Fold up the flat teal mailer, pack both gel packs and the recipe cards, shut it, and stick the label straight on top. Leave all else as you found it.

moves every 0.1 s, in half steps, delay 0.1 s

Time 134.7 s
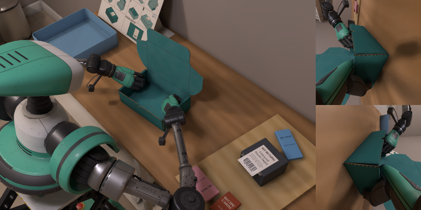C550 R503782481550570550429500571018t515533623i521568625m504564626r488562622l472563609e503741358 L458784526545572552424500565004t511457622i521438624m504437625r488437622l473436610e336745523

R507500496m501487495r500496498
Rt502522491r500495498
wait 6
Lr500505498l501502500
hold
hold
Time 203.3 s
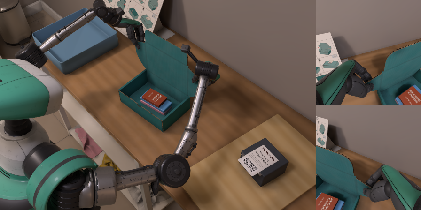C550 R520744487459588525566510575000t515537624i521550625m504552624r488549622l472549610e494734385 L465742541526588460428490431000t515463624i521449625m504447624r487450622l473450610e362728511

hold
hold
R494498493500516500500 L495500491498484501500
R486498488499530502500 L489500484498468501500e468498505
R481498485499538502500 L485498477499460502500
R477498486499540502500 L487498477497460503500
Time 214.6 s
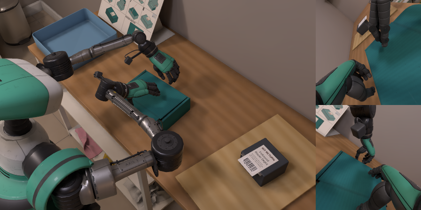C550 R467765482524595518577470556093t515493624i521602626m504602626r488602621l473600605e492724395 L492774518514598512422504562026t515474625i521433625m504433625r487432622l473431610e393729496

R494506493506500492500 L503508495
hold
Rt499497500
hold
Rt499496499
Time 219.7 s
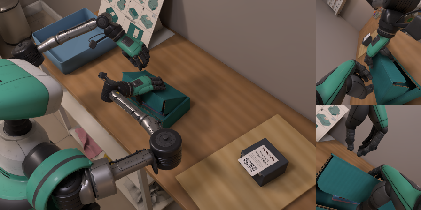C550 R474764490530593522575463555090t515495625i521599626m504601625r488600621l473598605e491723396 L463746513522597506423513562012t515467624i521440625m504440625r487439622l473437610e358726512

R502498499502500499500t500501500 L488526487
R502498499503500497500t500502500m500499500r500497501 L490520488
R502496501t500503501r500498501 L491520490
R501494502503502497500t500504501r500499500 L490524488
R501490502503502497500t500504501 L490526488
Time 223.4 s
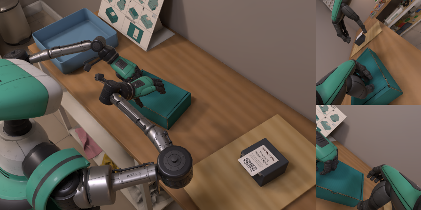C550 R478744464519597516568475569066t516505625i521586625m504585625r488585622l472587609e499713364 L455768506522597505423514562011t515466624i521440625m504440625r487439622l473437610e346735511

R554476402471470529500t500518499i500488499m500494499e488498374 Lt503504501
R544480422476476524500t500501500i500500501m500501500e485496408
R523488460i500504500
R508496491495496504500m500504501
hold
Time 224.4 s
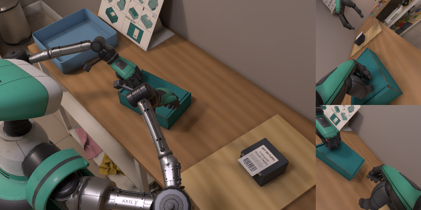C550 R487740445501600500556500583060t515509624i521584625m504585625r488585622l472587609e497712345 L455768506522597505423514562011t515466624i521440625m504440625r487439622l473437610e347735511

hold
Lt503506501
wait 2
Ri500501500m500499500
Rt500495500i499507501m500488496r500494498l500498500 Lt504506502
Rt500487501i497514501m501470481r500476489l502482500
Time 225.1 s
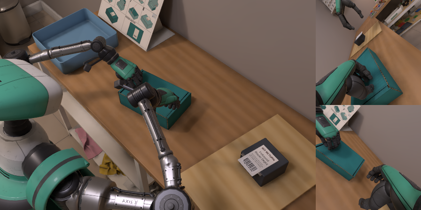C550 R487740445500600500556500583060t515509624i521584625m504584625r488585622l472587609e497712345 L455768506522597505423514562012t515466624i521440625m504440625r487439622l473437610e347735511

Rt500482499i495515499m502464463r501458467l506459486
Rt500484498i496514497m502473460r502463453l506454462
Ri497509498m501487471r502481459l504472453
Rr501496476l501492467
Rm500498493l500502486
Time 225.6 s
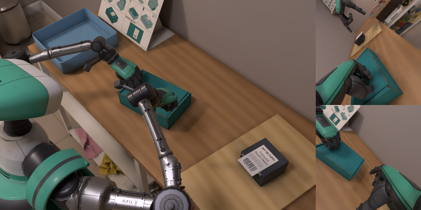C550 R487740445500600500556500583071t515489623i516605624m506544580r490540572l479537568e497712345 L455768506522597505423514562012t515466624i521440625m504440625r487439622l473437610e347735511

Rt500499500m500500495r500500496l500501496
Rl500501497 Lt504507502
hold
Rl501500499
hold
Rt500502501i500497501 Lt504508502i500499500
R500502506494484502500t500507501i500488502 L500492500t504514502i500494500m500494500r500494500l500494500
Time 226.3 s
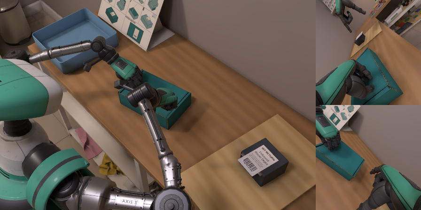C550 R487740445500600500556500583071t515488623i515605624m506543574r490540566l479539560e497712345 L456768506522597505423514562012t515466624i521440625m504440625r487439622l473437610e347735511

R497502511485458505500t500512501i500482502 L498454501t504516501i500493500m500493500l500493500
R496500516479440506500t500512501i500485501 L475426505499498502500t503515501r500494500
R494498516477434507500t500512500i500488500 L436420511498496507500t498500499
R492500515479432506500t500512500i500489500 L398442514497494511500t496494499e423462500
R490500515478432504500t500512500i500489500 L377462514496492516500e404464493
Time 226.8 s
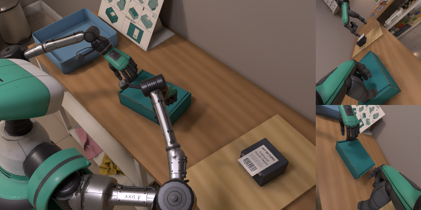C550 R486740448499599484512516598043t515505624i515583626m506543574r490540566l479539560e498712353 L444754507518598505421511560031t517478625i521433625m504433625r487432622l473430610e339729512

R490500515477432501500t500512500i500488500 L367476516495492518500t498495499e395468483
R489500514477434494500t500511500i500488500 L363482518493492519500
R489500514479434492500t500510500i500494500 L363480518493492519500
R489502512480434489500t500509500i500494500 L363480516493492519500
R489502512478432490500t500499500e494486562 L397484512496494514500
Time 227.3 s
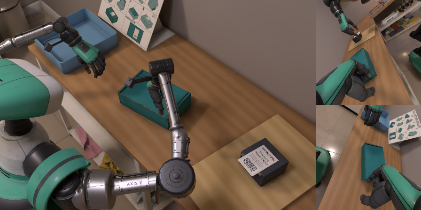C550 R484740451517594469459535584020t515521625i515570626m506543574r490540566l479539560e499711368 L410748511503600501416502554026t515474624i521433625m504433625r487432622l473430610e313722505

R489500512478434490500t500506498i501488497m500500499r500500499l500500499 L447492505
R493500511483450492500t500502500i500498500m500501500r500499500
R497502505493474496500t500504500r500499500
Rt500502501i499504501m500500501r500500501
Rt500506499i500494498m501500500r500501500
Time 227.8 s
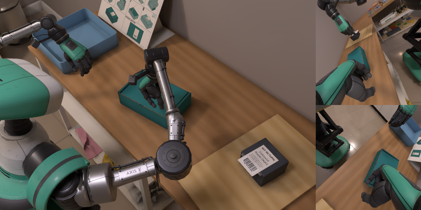C550 R484740453533589468436546561015t515525624i516566626m506544574r490539566l479539559e497709378 L404748512500600500415500553026t515474624i521433625m504433625r487432622l473430610e308720503

Rt500502500i499500500l500500501
hold
Rm499500500
Ri500502500 L500502500
L500502500
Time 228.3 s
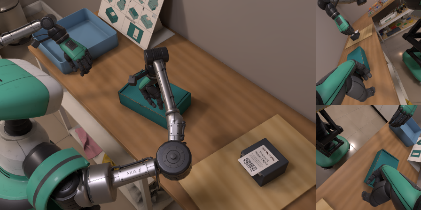C550 R483740453533589468436546561012t515527624i515565626m506544574r490540566l479539560e497709377 L404747512500600500415500553026t515474624i521433625m504433625r487432622l473430610e308720503

R498500499
hold
hold
hold
B503497498
B509489494
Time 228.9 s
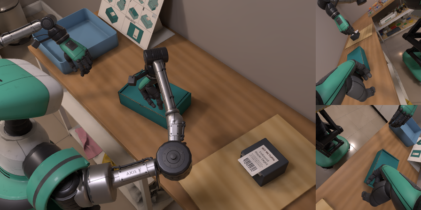C550 R483740453533589468436546561013t515527624i515566625m506544574r490540566l479539560e497709377 L404748512500600500415500553026t515474624i521433625m504433625r487432622l473430610e308720503

B518477489
B525467484
B531461480
B533459479
R500498500 B532460480
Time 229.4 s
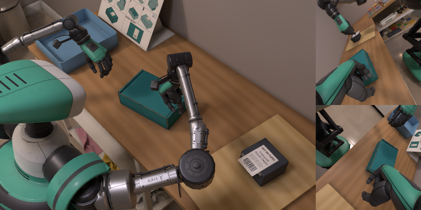C550 R508740444531589466439546565013t515527624i515566625m506544574r490540566l479539560e517709368 L432748508500600500418500558026t515474624i521433625m504433625r487432622l473430610e335720504

B527465482
B520474486
B512485492
hold
hold
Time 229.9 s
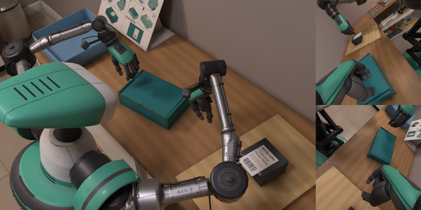C550 R524740437529589465442545567013t515527624i515566625m506544574r490540566l479539560e530709361 L451748503500600500421500561026t515474624i521433625m504433625r487432622l473430610e354720504

hold
hold
hold
hold
hold
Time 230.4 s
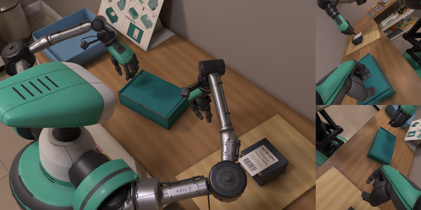C550 R524740437530589465442546567013t515527624i515566625m506544574r490540566l479539560e530709361 L450748504500600500421500561026t515474624i521433625m504433625r487432622l473430610e354720504

R499500496499496498500
R514510477495474491500
R531522455491450484500
R539528441488436481500
R540530438488434481500
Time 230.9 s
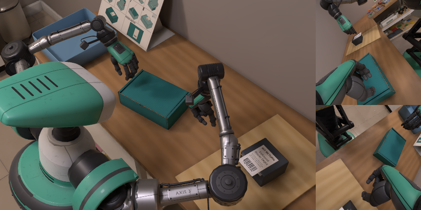C550 R528743432544585470432553551013t515527624i515566625m506544574r490540566l479539560e530710358 L450748504500600500421500561026t515474624i521433625m504433625r487432622l473430610e354720504

R540528438487434479500
R540528438489434478500e497506434
R542528437493434477500
R543530435499434477500
R543530435504434478500
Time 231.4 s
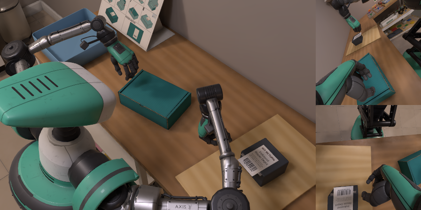C550 R539750417569572497428569505013t515527624i515566625m506544574r490540566l479539560e530713343 L450748504500600500421500561026t515474624i521433625m504433625r487432622l473430610e354720504

R545530434504434478500
R546528436504434478500
R544526439504438478500
R527516459502458485500
hold
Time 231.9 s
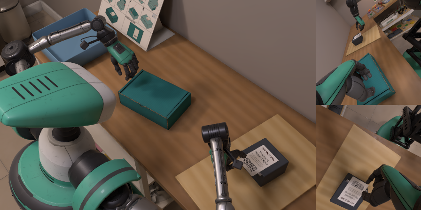C550 R550756403571558540449582473013t515527624i515566625m506544574r490540566l479539560e520717315 L450748504500600500421500561026t515474624i521433625m504433625r487432622l473430610e354720504

R500500500
hold
hold
R505518503
R510536505
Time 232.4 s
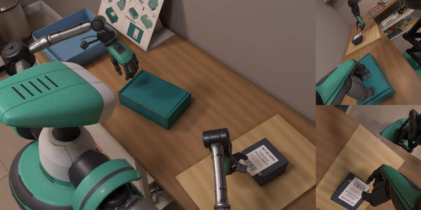C550 R551757403571557542451582471013t515527624i515566625m506544574r490540566l479539560e518717312 L450748504500600500421500561026t515474624i521433625m504433625r487432622l473430610e354720504

R511546509500502500500
R513542509
R515530510500502500500
R517518509
R518508511
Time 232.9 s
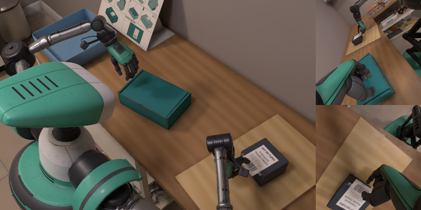C550 R555766405571557541451582472013t515527624i515566625m506544574r490540566l479539560e519719314 L450748504500600500421500561026t515474624i521433625m504433625r487432622l473430610e354720504

R518504511
R512502507
hold
hold
hold
hold
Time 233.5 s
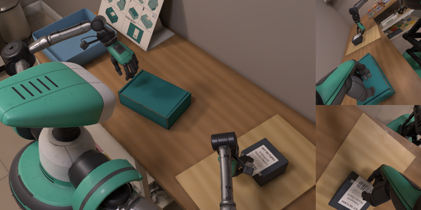C550 R557767407571557541451582471013t515527624i515566625m506544574r490540566l479539560e520720316 L450748504500600500421500561026t515474624i521433625m504433625r487432622l473430610e354720504

R500498500
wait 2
Rt500505500i500496500
hold
Rt500505500i500496500
Rt499504500i500495500
Rt499504500i500495500
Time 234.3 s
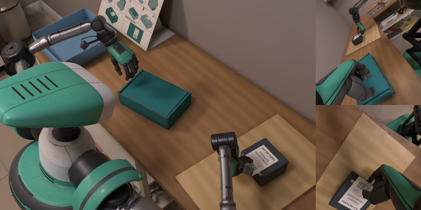C550 R557767407571557541451582471005t515533624i515562625m506544574r490540566l479539560e520720316 L450748504500600500421500561026t515474624i521433625m504433625r487432622l473430610e354720504

Rt500504500i501495500
Rt500504500i500495500
Rt500504500i500495500
Rt500504500i500495500
Rt500505500i501495500
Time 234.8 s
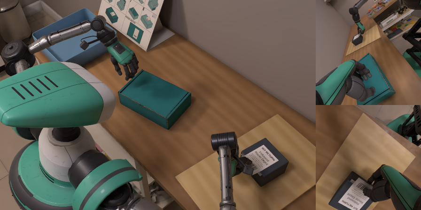C550 R557767407571557541451582471000t515538624i516555626m506544574r490540566l479539560e520720316 L450748504500600500421500561026t515474624i521433625m504433625r487432622l473430610e354720504

Rt500505500
Rt501504498i501494498l500500499
Rt501510496i501490496m501500497r500500497l500500497
Rt502515493i502487494l501500497
Rt502518493i502491496m500500497r500500497
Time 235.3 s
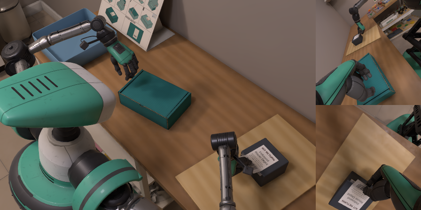C550 R557767407571557541451582472000t515538625i517548625m506544572r490540565l478539558e520720316 L450748504500600500421500561026t515474624i521433625m504433625r487432622l473430610e354720504

R502498499t502516494m500500497r500500497l501501498
R502486499m500500497l501500498
R504472501t501515494i501489495m500500497r500500497l500500498
R507462502t501514495m500500497r500500497l500500498
R507456504
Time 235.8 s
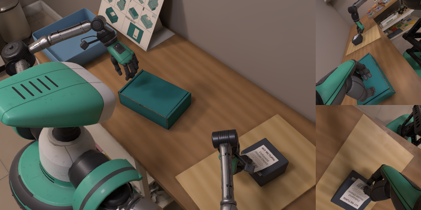C550 R558763407571557541450582471000t514541624i517551625m506544567r490540560l479540555e521719317 L450748504500600500421500561026t515474624i521433625m504433625r487432622l473430610e354720504

R510450505t503513495m500500497r500501497l500501498e505484511
R512448507
R515436510
R514430512m500501498r500501498l500501498
R497426524500498500500
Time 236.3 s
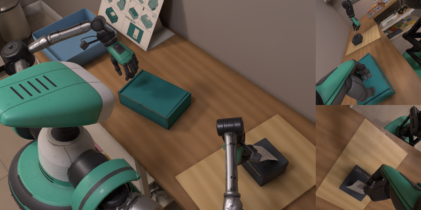C550 R561748409571557541450582471000t515541624i517551625m506544564r490541557l478541552e523715321 L450748504500600500421500561026t515474624i521433625m504433625r487432622l473430610e354719504

R470436538
R431462556500496500500r499502499e520482546
R401488567500494500500
R384502572500492500500
R382500573500492500500
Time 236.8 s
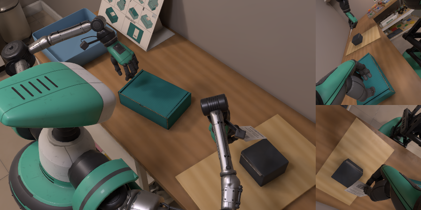C550 R544740423569557544452582469000t515541624i517551625m506545563r490543556l478542551e528712333 L450748504500600500421500561026t515474624i521433625m504433625r487432622l473430610e354720504

R381498571500492500500e517486591
R390498566500492500500e511484593
R427498543e505486559
R470500517
hold
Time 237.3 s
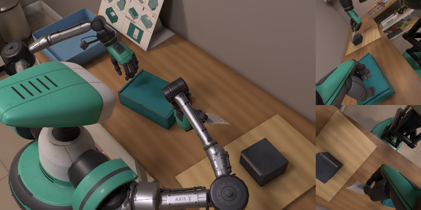C550 R522740436567557547453582467000t515541623i517551625m506545563r490543556l478542551e530709351 L450748504500600500421500561026t515474624i521433625m504433625r487432622l473430610e354720504

hold
hold
hold
B500501501
B498507510
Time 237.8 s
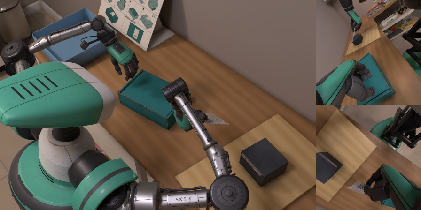C550 R522740436567557547453582467000t515541623i517551625m506545563r490543556l478542551e530709351 L450748504500600500421500561026t515474624i521433625m504433625r487432622l473430610e354720504

B494518527
B489530545
B486538556
B486540559
B487536553
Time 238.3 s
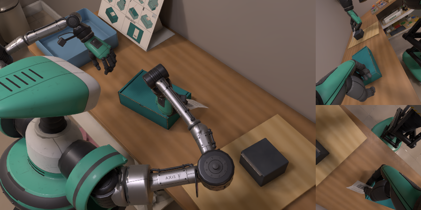C550 R503740457560557555458582461000t515541623i517551625m506545563r490543556l478542551e524709369 L422748515500600500414500550026t515474624i521433625m504433625r487432622l473430610e332720503

B491526539
B495513520
hold
hold
hold
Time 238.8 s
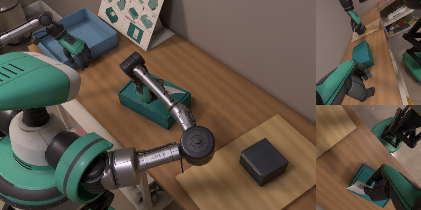C550 R488740469555557560461582458000t515541623i517551625m506545563r490543556l478542551e514709388 L402748520501600500409500542026t515474624i521433625m504433625r487432622l473430610e309720499

hold
hold
hold
hold
R486506531500496500500
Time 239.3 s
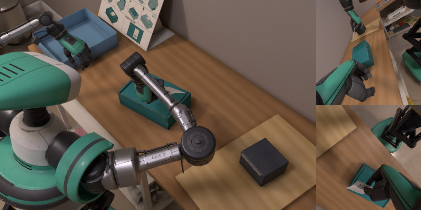C550 R488740470555557561461582458000t515541623i517551625m506545563r490543556l478542551e514709388 L402748520500600500409500542026t515474624i521433625m504433625r487432622l473430610e309720499

R469512565500492500500
R457518586500490500500
R459518585500490500500
R460518583502492499500
R463516578502492499500
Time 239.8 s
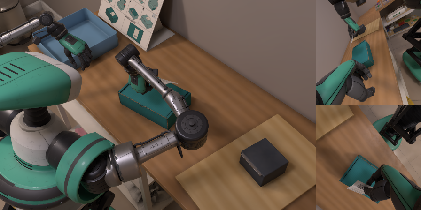C550 R479744488551558564464582455000t515541623i517551625m506545563r490543556l478542551e509710406 L402748520500600500409500542026t515474624i521433625m504433625r487432622l473430610e309720499

R475510549
R489502520
hold
hold
hold
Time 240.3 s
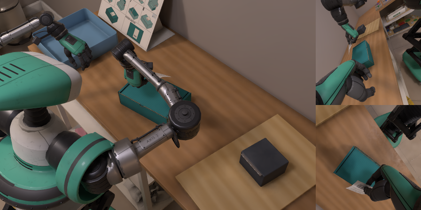C550 R476745495550557565466582454000t515541623i517551625m506545563r490543556l478542551e506710412 L402748520500600500409500542026t515474624i521433625m504433625r487432622l473430610e309720499

hold
Rt504512496i502488495
R498500501
hold
R498500501
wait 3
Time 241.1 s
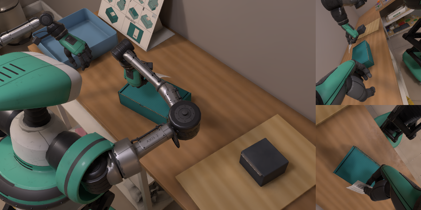C550 R476745495550557565466582454000t515541624i517551625m506545563r490543556l478542551e506710412 L402748520500600500409500542026t515474624i521433625m504433625r487432622l473430610e309720499

R494514495504504507500e507506489 L548504500
R491532490508508514500e511516482 L595510503500502500500
R492544488511510516500 L626516504
R495540489510510514500 L629514506500502500500
R493534492507506508500 L626514502502502499500
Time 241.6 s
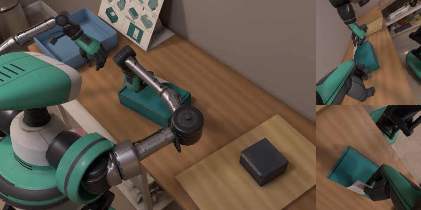C550 R474752494548557566457581461000t515541624i517551625m506545563r490543556l478542551e508713409 L420750521500600500410500543026t515474624i521433625m504433625r487432622l473430610e322724507

R494528495 L624514503502502499500
R497526497501500502500 L623514501502502499500e617506522
R499526496 L623516501502504499500e617500513
R498526494 L617514492e608498505
R495524491 L608516483502504499500e601500497
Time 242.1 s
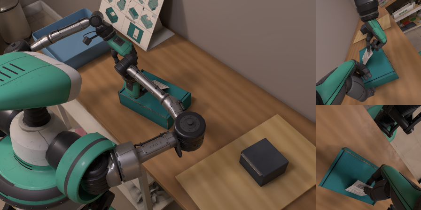C550 R473759492548558566453581464000t515541624i517551625m506545563r490543556l478542551e509717407 L451754522499600499411499546026t515474624i521433625m504433625r487432622l473430610e351727514

R493522492 L595516474502506499500e589500490
R491522492 L586514466502508499500e581500486
R493526492 L580518460502508499500e576500484
R496524493 L579518458502508499500
R496514495 L577516458502508499500
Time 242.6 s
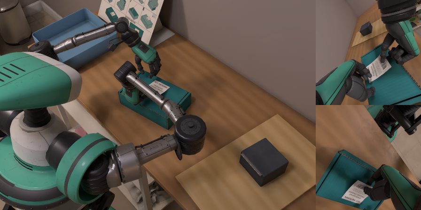C550 R472765490548558566453581464000t515541624i517551625m506545563r490543556l478542551e509720406 L473758514498600500414498551026t515474624i521433625m504433625r487432622l473430610e374727512

R497506497 L572518460502508499500
L546522472502506499500
L519526488
L502528499
L498526501
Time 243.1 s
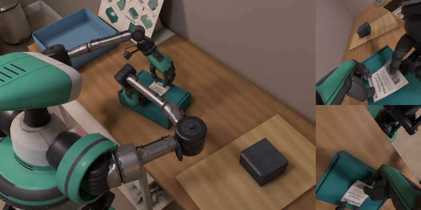C550 R471767490548558566453581464000t515541624i517551625m506545563r490543556l478542551e509721406 L485764507498600501416498555026t515474624i521433625m504433625r487432622l473430610e388729506

L498522501
L500516500
L500514500
L498514499
L498514501
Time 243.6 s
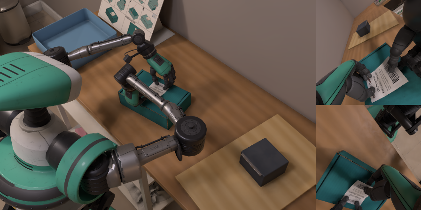C550 R471767490548558566453581464000t515541624i517551625m506545563r490543556l478542551e509721406 L485768507499600501416498555025t515474624i521433625m504434625r487432622l473430610e387731506

hold
hold
Rt503509497i502491497
Rt501503499i501497499 Lm499498501
Rt500499500i500501500 Li500498501
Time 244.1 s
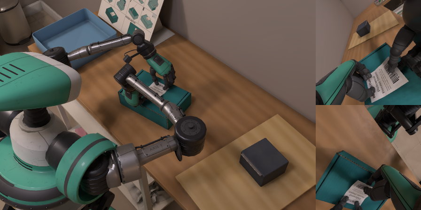C550 R471767490548558566453581464000t515541624i517552625m506545563r490543556l478542551e509721406 L485768507499600501416498555025t515474624i521433625m504434625r487432622l473430610e387731506

Rt500498500i499501500 Lm499498502
Rt500498500i499502500
Rt500497500i499503500 Lm500497502
Rt500494500i499508499m500500502r500499501l500499501 Li500497501
Ri499510499m500500504r500499502 Lt501500500
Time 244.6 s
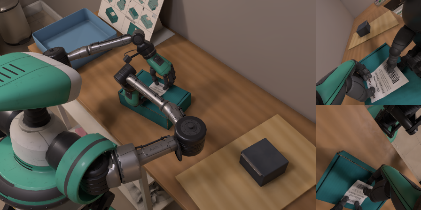C550 R472767490548558566453581464000t515538624i516554625m506545563r490543556l478542551e509721406 L485768507499600501416499555025t515474624i521434625m504434625r487432622l473430610e387731506

Ri499510500m500500505r500498506l501498505 Lm500496502
Ri499508500m500497505r500499504l501499504 Li499496501
Rt500499501m500498505r500498507l501498504
Rm500499505r500499505l501499503 Lm500495502
Ri499502501m500501504
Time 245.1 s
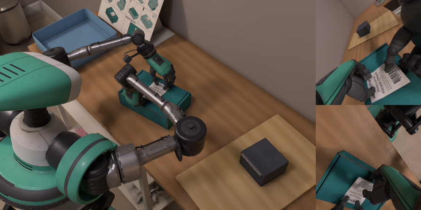C550 R472767490548557566454581464006t515533625i516564625m506543571r490540564l479539557e509721406 L485768507499600501416499555025t515474624i521434625m504434625r487432622l473430610e387731506

Rm500500502r500500502 Li500495500m501495502
Ri499500501m500501502l500500502
Rr500500501 Lt499500500m501495502
R497498497i499498500 Lt499500500i500497501
R493498490i500497500
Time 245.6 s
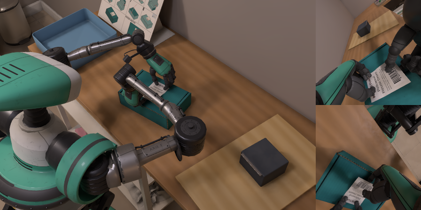C550 R471766490548558566454581464007t515533625i515565626m507544574r490540566l479538559e509721406 L485768507499600501416499555027t516474624i521431625m504433625r487432622l473430610e387731506

R489500484 Lm500495502
R488500481i500498500 Li500499501
R485498479
R485494477
R479484471 Lm499495502
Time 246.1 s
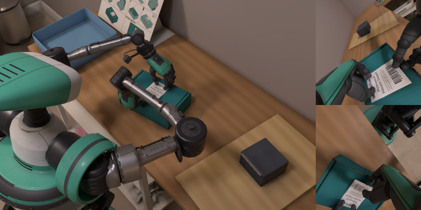C550 R468766485548557567453581464005t515532625i515562626m507544575r490540566l479538559e510721405 L485767507500600501416499555027t515474624i521432626m504433625r487432622l473430610e387731506

R473468458 Li501499500
R480456446496506501500
R504450436493516504500e514472469 L498516501
R534452432488524510500e518472449 L494516493i501500500
R562456434485532513500 L484516480
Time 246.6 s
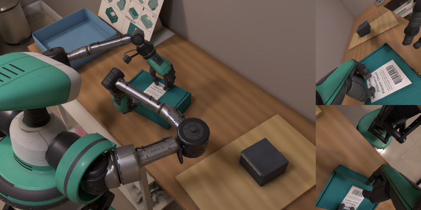C550 R466756471551561560448578465005t515532625i515562626m507544575r490540566l479538559e512716398 L485768507500600501416499554027t515474624i521432625m504432625r487432622l473430610e386731506

R579462435481536514500 L474516468e470506511
R586462437479538515500 L470514463e468506512
R586462437479538515500 L470514463t501500500i499500500e470506511
R584462438481538514500 L470516463m501498502
R586462437481536514500 L471514465
